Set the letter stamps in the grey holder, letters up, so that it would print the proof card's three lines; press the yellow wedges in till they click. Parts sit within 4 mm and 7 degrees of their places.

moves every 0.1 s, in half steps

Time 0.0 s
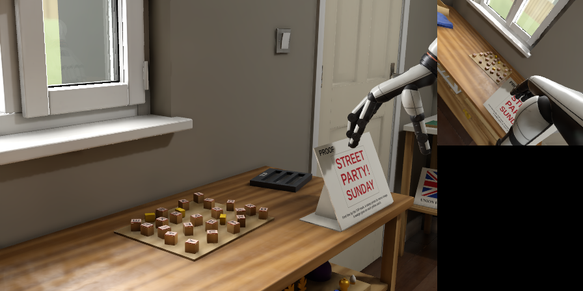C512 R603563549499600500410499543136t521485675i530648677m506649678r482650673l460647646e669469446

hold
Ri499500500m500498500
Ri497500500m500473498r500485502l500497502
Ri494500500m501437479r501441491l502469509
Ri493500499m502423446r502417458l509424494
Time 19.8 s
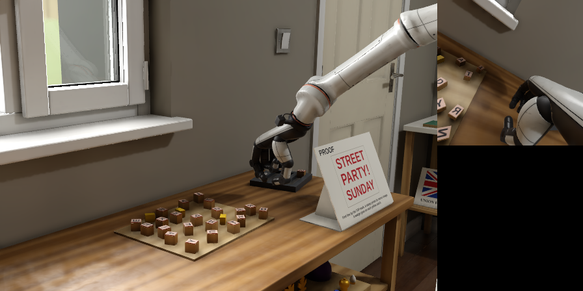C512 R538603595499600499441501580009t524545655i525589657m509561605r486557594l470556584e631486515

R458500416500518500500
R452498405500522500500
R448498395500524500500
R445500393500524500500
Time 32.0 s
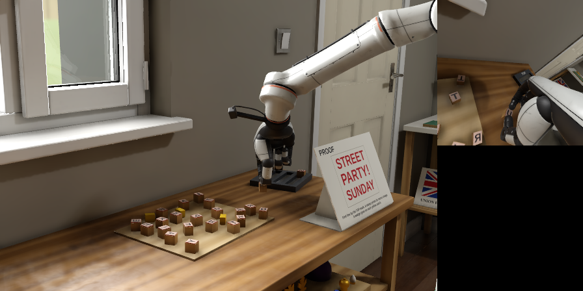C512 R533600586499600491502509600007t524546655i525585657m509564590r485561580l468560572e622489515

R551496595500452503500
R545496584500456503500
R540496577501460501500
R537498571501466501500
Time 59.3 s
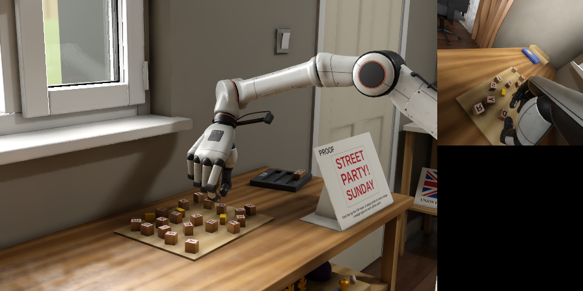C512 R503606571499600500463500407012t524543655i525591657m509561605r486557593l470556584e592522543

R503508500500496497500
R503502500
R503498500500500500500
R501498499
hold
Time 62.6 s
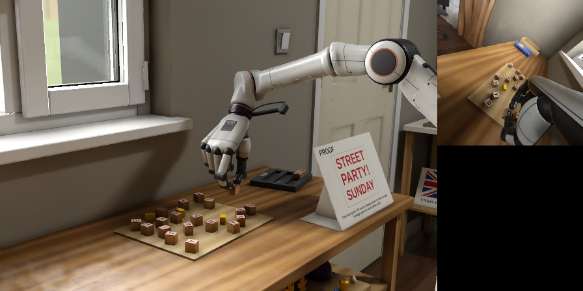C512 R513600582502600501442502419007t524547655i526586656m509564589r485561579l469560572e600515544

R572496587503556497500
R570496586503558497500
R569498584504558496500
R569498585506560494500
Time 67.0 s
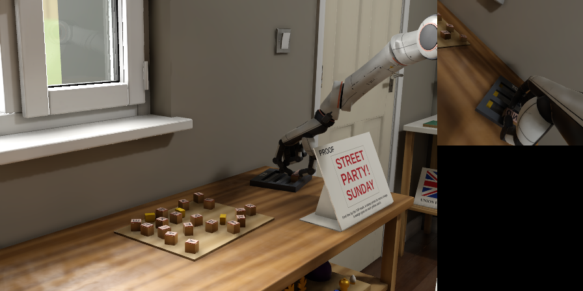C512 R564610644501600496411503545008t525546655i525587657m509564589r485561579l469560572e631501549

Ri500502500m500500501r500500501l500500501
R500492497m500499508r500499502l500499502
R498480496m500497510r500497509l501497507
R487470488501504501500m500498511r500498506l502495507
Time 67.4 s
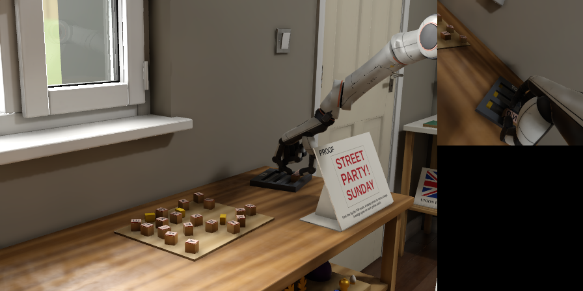C512 R564608644501600496411503545009t525545655i525589657m509562596r486559583l469558575e631501549

R467468471501506501500i499499500m500500508r501496506l501498507
R446474452501508499500t499498500i499502500m500501506r500498505l500500504
R428482437501512499500r500498504l500501504
R412488427503514500500r500500503
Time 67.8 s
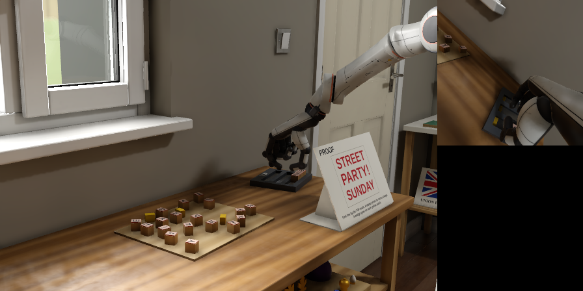C512 R553603635501600497414502552011t524543655i525590657m509562604r486556591l469556582e629497541

R409494425503514500500t500499500i500500499m500500501r500501502l501500502
R409496425501514501500r500501502
R407498423501516501500r500501502
R412498425501516501500
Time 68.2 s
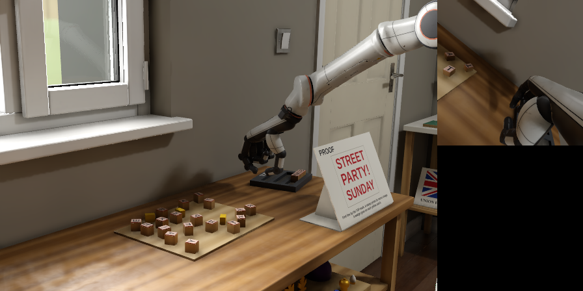C512 R532603619501600498421502561012t524542655i525590656m509562605r486557593l470556584e622495533

R410498423501516501500
R412496427501516501500
R407496423501516501500
R409498425501516501500
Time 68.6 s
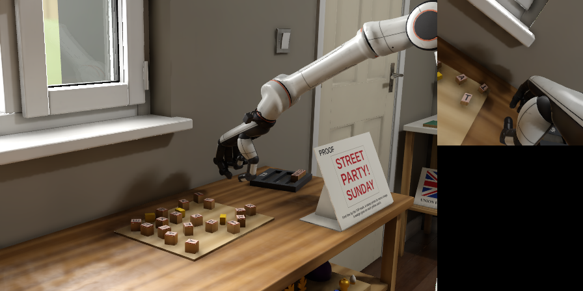C512 R512603602500600498429501571012t524542655i525590656m509562605r486557594l470556584e614496527

R410498426503516500500
R410500426503516500500
R412500427501514501500
R418504433501512501500
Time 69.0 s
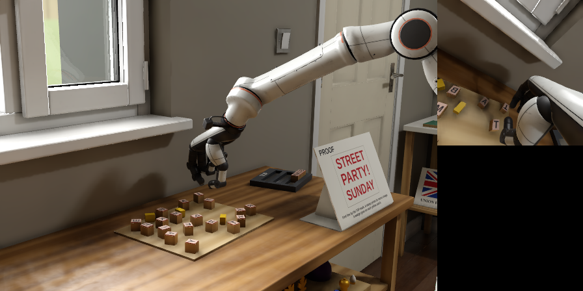C512 R492603586500600500438501579012t524542655i525590656m509562605r486557594l470556584e603501522

R432510444501510501500
R455516463501506501500
R478516479
R491514492499502501500
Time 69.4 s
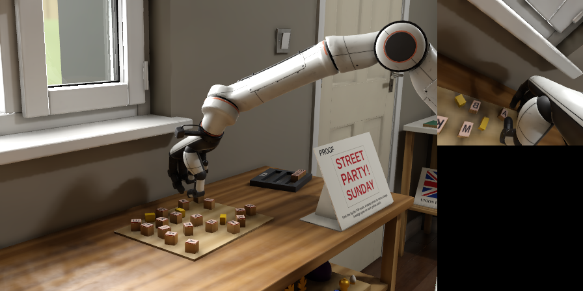C512 R481606578501600501443500582012t524542655i525590656m509562605r486557594l470556584e595506519

hold
hold
hold
R503498500
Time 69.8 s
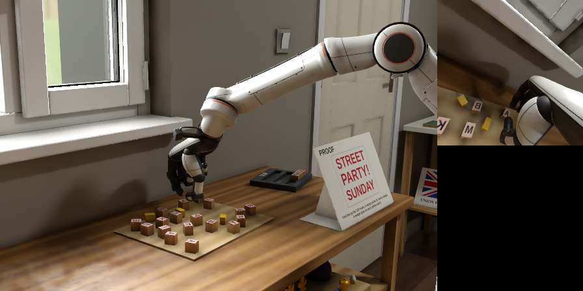C512 R481607577500600500443500582012t524542655i525590656m509562605r486557594l470556584e595507519

hold
hold
R503498503
hold
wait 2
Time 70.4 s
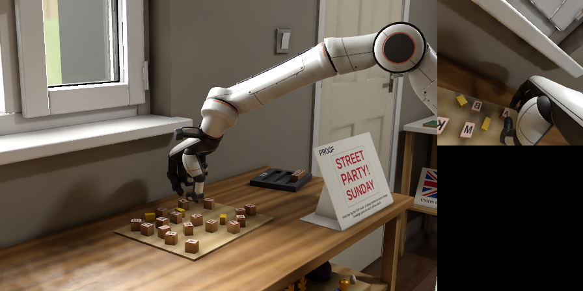C512 R481607577500600500443500582012t524542655i525590656m509562605r486557594l470556584e595506519

R499508501
R496516502500500503500
R497518500
R500510500
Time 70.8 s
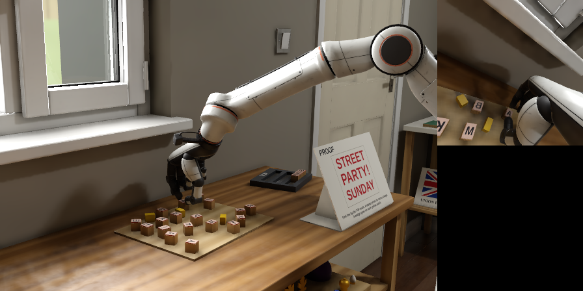C512 R480610577499600500443500582012t524542655i525590656m509562605r486557594l470556584e594508520

R503506500
R503502500
hold
Rt500503500i500497500
Rt500505500i500495500
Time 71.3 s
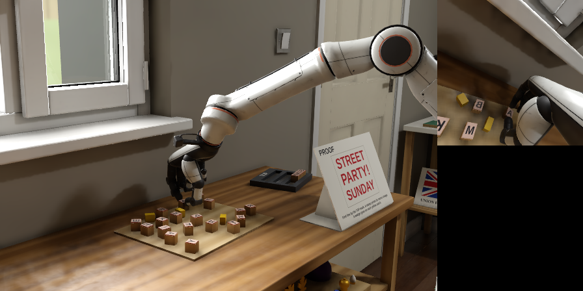C512 R480611577499600500443500582012t524543655i525590656m509562605r486557594l470556584e593508520

Rt500505500
Ri501495500
Rt500498500i500499500
Rt501502498i501496498m500500498r500500498l500500499
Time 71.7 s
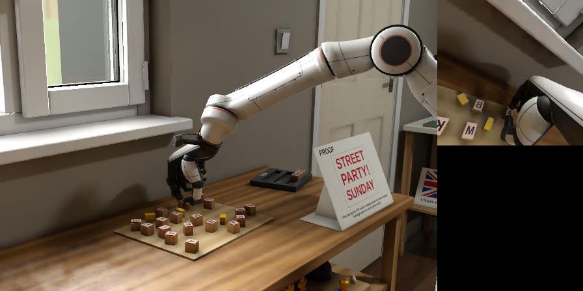C512 R480611577499600500443499582006t524546655i525586657m509562605r486557594l470556584e593508520

Rt501508496i501492496m500499495r500500496l501500496
Rt501506497i501495497r500500496
R503496500t501507497i501493497m500500495r500500496l501501496
R503488500t500508497m500500496r500500496l500501497
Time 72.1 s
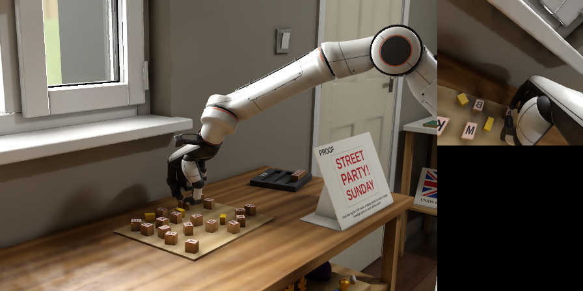C512 R480611577499600500443500582006t525546654i525585656m509561600r486557589l470556580e594508520

R501476501i501492497m500500496r500500496l500501497
R501462501t501509496i502491496m500500496r500501496l500501497
R503456500t501510496m500501497l500501497
R501470499t502511496i502490496m500501497r499501497l500501497
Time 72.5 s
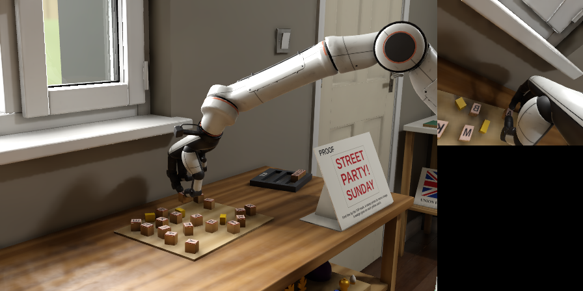C512 R480605578499600500443499582006t524546655i526585657m509561595r486557585l470558577e595506519

R500488500
Rt501512495i501489495m500501497r499502498l500501498
Rt501513494i502487494r500502498
R504498501m500501497r500502498l500501498
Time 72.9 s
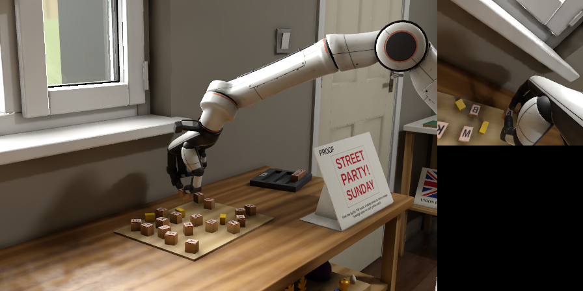C512 R480603578499600500443500582007t525546655i525585657m509563591r486559582l469559574e596506519

R514492505500498500500
R529488513499496499500m500501499r500502498
R547486528497494500500
R566492544497492500500
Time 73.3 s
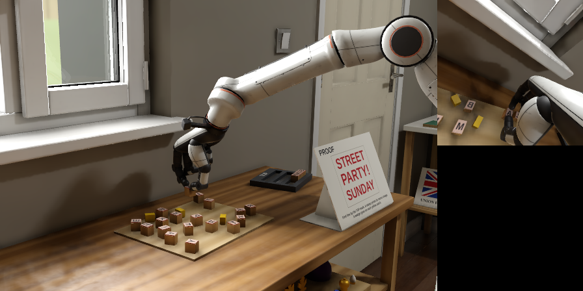C512 R486601581500600499441500581007t525546655i526585657m509564589r486561580l469560572e600502520

R581494560496488499500
R592494571496484496500
R597496575496484496500
R597496575494484497500
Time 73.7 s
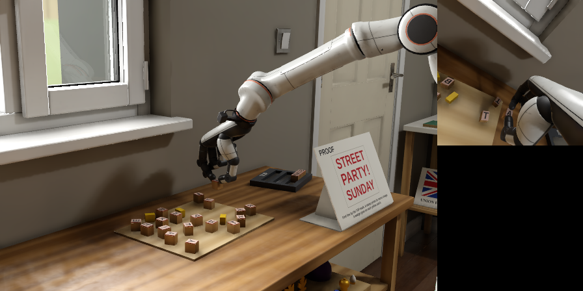C512 R504601595502600497432503574007t524546655i526585657m509564589r486561579l469560572e611497524

R598498577494482497500
R597496575496482496500
R595498574494482494500
R597496575494480494500
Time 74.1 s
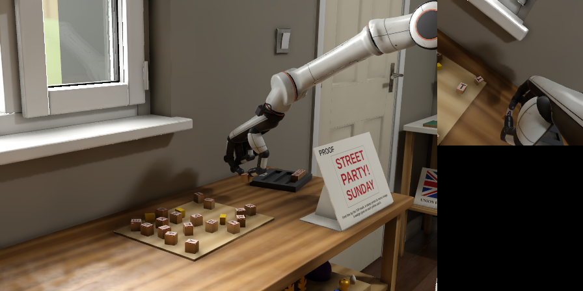C512 R525600611505600494423508564007t524546655i526585657m509564589r486561579l469560572e619495531

R597498575497482494500
R595498574497482494500
R594500573497484494500
R594500573497484494500
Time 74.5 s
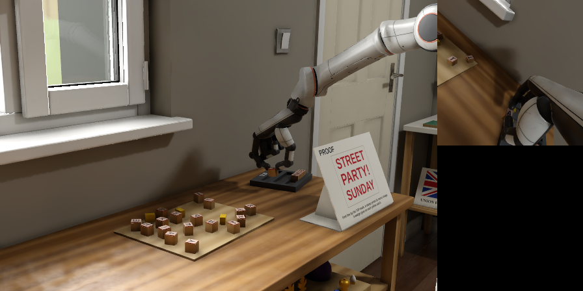C512 R546600627509599492415512552007t524546655i526585657m509564589r486561579l469560572e625497539

R581504560497488497500
R562506545499492499500
R537512527500494497500
R520512514
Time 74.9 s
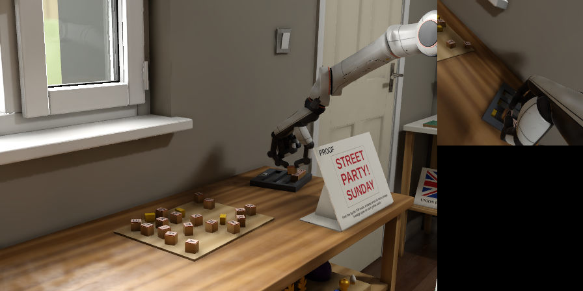C512 R560602638511599492412513545007t524546655i526585657m509564589r486561579l469560572e628500546

R507508504
hold
hold
hold
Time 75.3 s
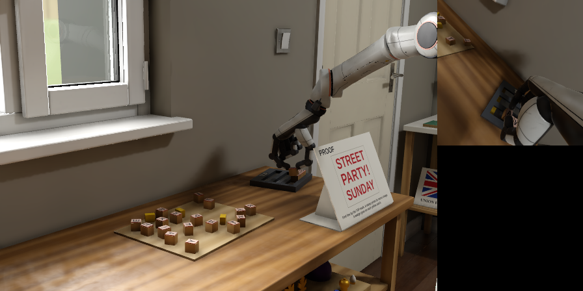C512 R561603639511599492412514545007t524546655i526585657m509564589r486561579l469560572e628500547

hold
hold
R501498496
hold
R500496497
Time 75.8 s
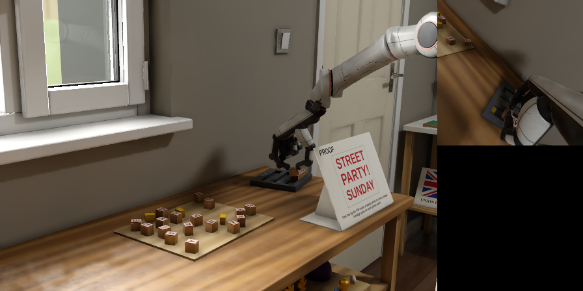C512 R561603639511599492412514545007t524546655i526585657m509564589r486561579l469560572e628500546

hold
hold
hold
R503510497
R503520497497500500500
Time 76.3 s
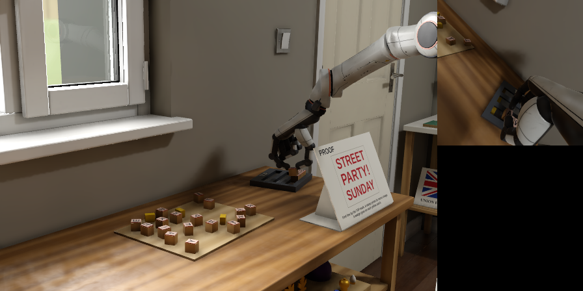C512 R561604638511599492412514545007t524546655i526585657m509564589r486561579l469560572e628500546

R503522497
R501514499
R497508500
R496502502501500501500
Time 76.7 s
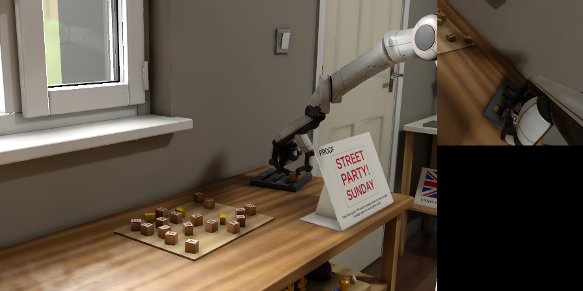C512 R561608638511599490412515545007t524546655i526585657m509564589r486561579l469560572e627502548

R500502500504500507500
R506504497507500513500
R510504498507500515500
R510506501506500514500
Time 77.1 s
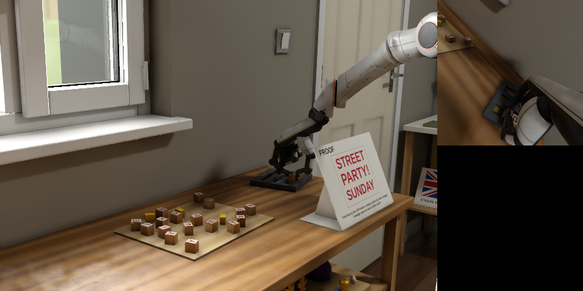C512 R561609639504600495411506545007t525546655i526585657m509564589r486561579l469560572e629500547

R507504501
R504500498
hold
hold
Rt501507498i501493497
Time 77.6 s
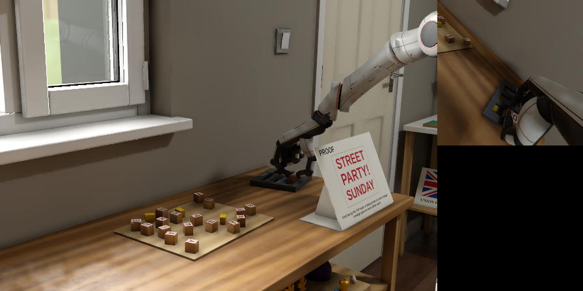C512 R561610639501600496411502545007t525546655i526585657m509564589r486561579l469560572e630500547

Rt500500499i500499500
Rt500499500i500501500
Rt500498500i500502500
Rt500497500i500503500
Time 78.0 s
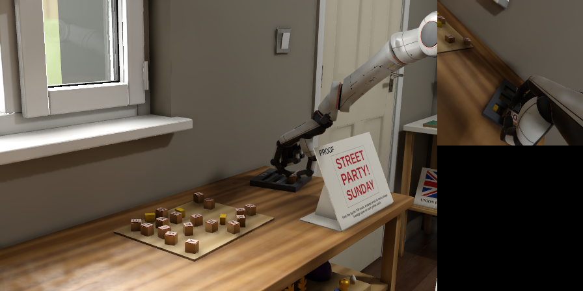C512 R561610639501600496411503545008t525546655i526586657m509564589r486561579l469560572e630500547

R501498499t500499500
Rm500498507r500497504l501497504
Rt500501500m500499508r500495506l500498504
R500492497i499500499m500500508r500499507l501497508
